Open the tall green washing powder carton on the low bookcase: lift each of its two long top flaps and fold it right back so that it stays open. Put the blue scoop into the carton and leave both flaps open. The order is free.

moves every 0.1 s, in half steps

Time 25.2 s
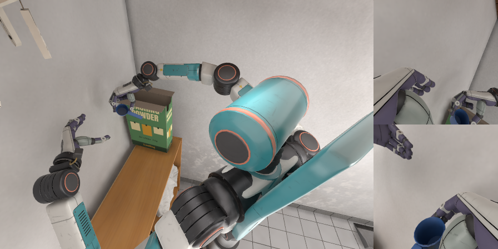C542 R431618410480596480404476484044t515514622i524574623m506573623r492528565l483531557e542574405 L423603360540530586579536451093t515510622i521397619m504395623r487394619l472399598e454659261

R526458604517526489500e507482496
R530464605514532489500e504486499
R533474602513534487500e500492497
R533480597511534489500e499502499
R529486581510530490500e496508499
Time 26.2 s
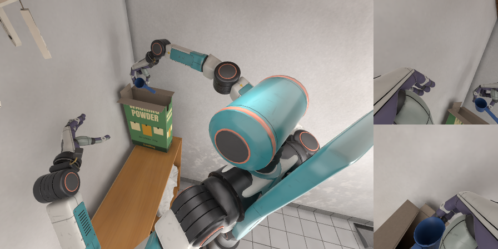C542 R445608451492600502404492526044t515514622i524574623m507573623r492528565l483531557e541574404 L423603359540531587579536451093t515510622i521397619m504395623r487394619l472399598e454659260

R500498497
R500498503
L500500503
hold
hold
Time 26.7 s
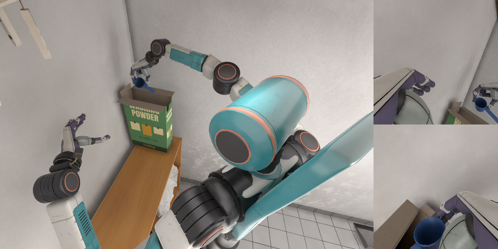C542 R445608451493600502404492527044t515514622i524574623m507573623r492528565l483531557e541574404 L423603360540531586579536451093t515510622i521397619m504395623r487394619l472399598e454659261

R501500499
R500506500503498500500
R503512503506496500500
R504526504509496497500
R504544507510494496500
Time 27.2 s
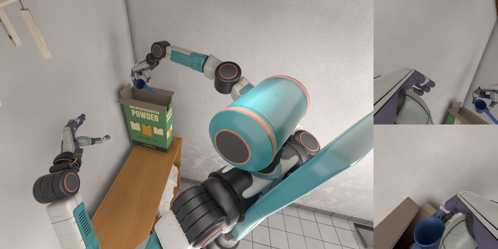C542 R445611452493600506403492524044t515514622i524574623m507573623r492528565l483531557e542574405 L423603359540530586579536451093t515510622i521397619m504395623r487394619l472399598e454659261

R503560509507494496500
R500572506504498496500
R499578501501500496500
R499580499
R497578500500500497500
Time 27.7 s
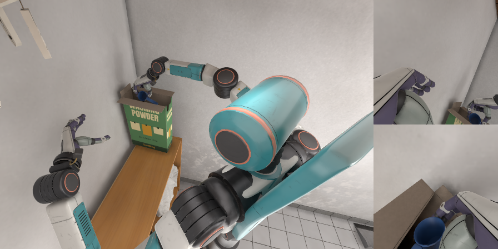C542 R445631453497599510402495522044t515514622i524574623m507573623r492528565l483531557e543582408 L423603359540530586579536451093t515510622i521397619m504395623r487394619l472399598e454659260

R499578501500500497500t502513498r500501498
R497574500500500497500
R499568499500500497500
R500558500
R500546500e494540500 Le500500500
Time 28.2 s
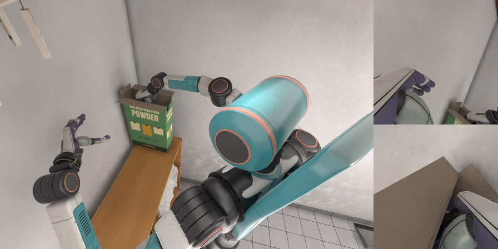C542 R444651453500600509402497522044t516514622i524574623m506573622r492529564l483531557e540593408 L423603359540531586579536451093t515510622i521397619m504395623r487394619l472399598e454659260

R500532500e496534499
R501522501500500500500e496522499 Le500500500
R501510499e496512501
hold
R499494501500500500500
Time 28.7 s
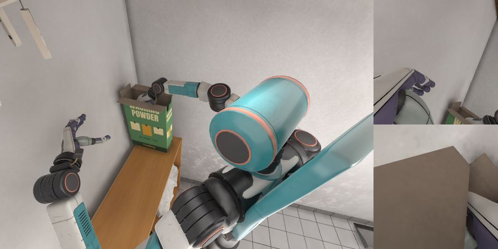C542 R445657453500600509402498522044t516514622i524574623m506573622r492529564l483531557e540598408 L423603360540530586579536451093t515510622i521397619m504395623r487394619l472399598e454659261

R500500500
hold
hold
Rt500507499i500496500m500497499r500500499
R501500499t499500500i500499500m500499500r500500501
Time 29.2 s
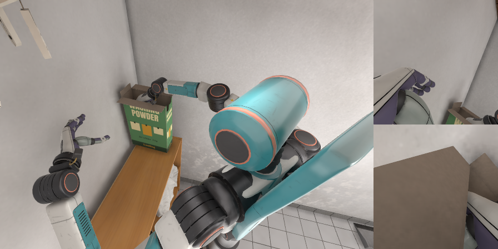C542 R444657454500600509402498521045t516514622i524575623m507573622r492529564l483531557e539599408 L423603359540530587579536451093t515510622i521397619m504395623r487394619l472398598e454659260

R503498500t500499500i500501500m500501500r499500500
Rt500499500r500500499
Rt500499500i500501500m500501500r500500499
R501496499t500499500i500501500m500501500
R501486499t500495500i500505500m500505500r500500501l500500501
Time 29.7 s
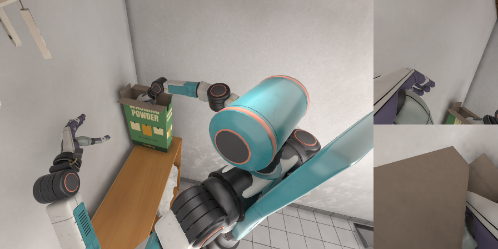C542 R444657454500600509402498522049t516512623i524576623m507575623r492529565l483530557e540598408 L423603359540530586579536451093t515510622i521397619m504395623r487394619l472399598e454659260

R501472499t500493499i500510500m500511500r500500503l500499505
R501450499t499492499i500512500m500514500r500499506l500501508
R503430500500500503500t499491499i500512499m500514500r499502509l500501506
R504410499501500504500t499491500i500511498m500512500l500502508
R507398499i500508498m500508500r499502505
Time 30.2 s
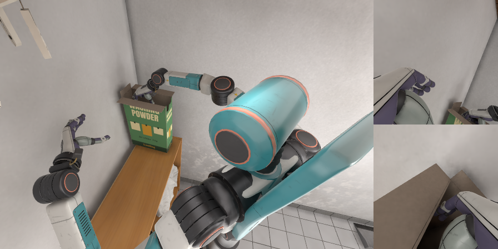C542 R445641454498599510402496522078t515499622i524592622m507593623r492530574l482531565e542589409 L423603360540530586579536451093t515510622i521397619m504395623r487394619l472399598e454659261

R510396502500498503500t500498500r500501503l500501506
R518400510501496504500r500501502l500501502
R535408522499498504500l500501502
R549416533494502506500
R555430542493504507500
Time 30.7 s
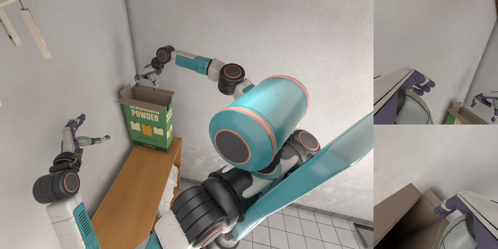C542 R452615458494599509402492521084t515497622i524597621m507597623r491532578l482532570e549577411 L423603360540530586579536451093t515510622i521397619m504395623r487394619l472399598e454659261

R552444542491506508500l500500501
R539460532491508506500
R527474519494506503500 L501498499
R510488510
R503498506500502500500
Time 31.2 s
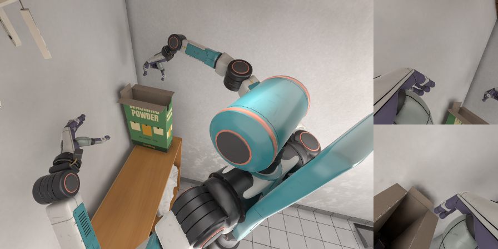C542 R461605465490599503404489526084t515497622i524597621m507597623r491532578l482532570e554575413 L423603359540530586579536451093t515510622i521397619m504395623r487394619l472398598e454659260

R501500501
hold
hold
hold
hold
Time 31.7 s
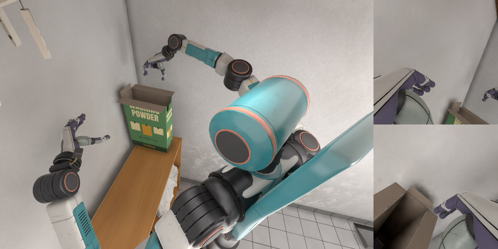C542 R461605466490599503404489527084t515497622i524597621m507597623r491532578l482532570e554574413 L423603360540531586579536451093t515510622i521397619m504395623r487394619l472398598e454659261

hold
hold
hold
hold
hold
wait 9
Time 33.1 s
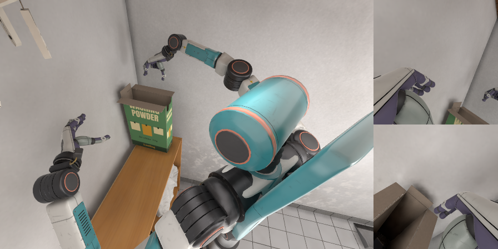C542 R461605466490599504404489527084t515497622i524597621m507597623r491532578l482532570e554574413 L423603360540530586579536451093t515510622i521397619m504395623r487394619l472399598e454659261

hold
hold
hold
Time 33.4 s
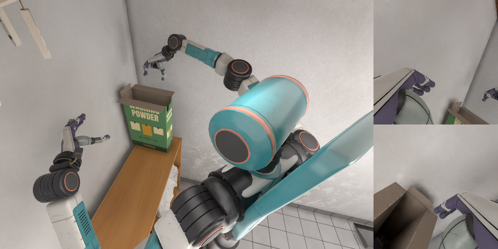C542 R461605466490599503404489527084t515497622i524597621m507597623r491532578l482532570e555574413 L423603360540531586579536450093t515510622i521397619m504395623r487394619l472398598e454659261

hold
R500498497 L500500497
R496500499
hold
hold
L501498499
done
